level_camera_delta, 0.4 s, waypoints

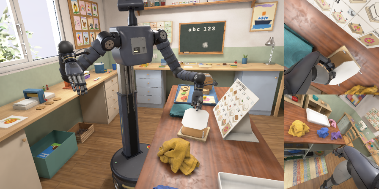R -314 258 840, 0 100 0, 56 0 -83, 96, tips 15 -12 123, 21 106 124, 4 106 125, -13 107 122, -28 104 102. L 336 504 1055, -40 49 -77, -24 -87 -43, 0, tips 15 -40 124, 23 -52 125, 6 -52 125, -11 -43 56, -22 -42 51. Base. Camera 629, -2 34 94, 100 5 0

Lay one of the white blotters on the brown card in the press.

R500500500500500500500 L496538490491501505500t501486495i499508497m499507496r500500500l501501500 B500500500
